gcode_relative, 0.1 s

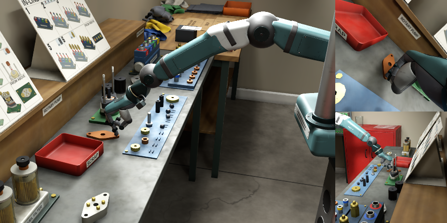R 172 751 818, 0 0 -100, 17 99 0, 0, tips 21 44 81, 18 46 124, 6 44 74. Base. Camera -1039 507 1472, 90 6 -42, 8 -100 3

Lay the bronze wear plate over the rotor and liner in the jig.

G91 G1 X-11.0 Y-0.6 Z0.2 A0.1 B0.0 C1.0 S0.0
M100 (index) -0.6 1.4 0.6
